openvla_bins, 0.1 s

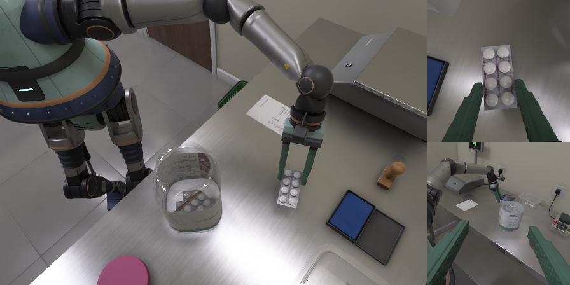R -559 -179 448, 97 22 14, -10 80 -59, 80. L 185 81 648, -5 86 50, -94 -20 26, 42. Camera 665, -4 -55 -83

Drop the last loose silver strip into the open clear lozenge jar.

128 128 128 128 128 128 255 123 120 115 135 138 133 103
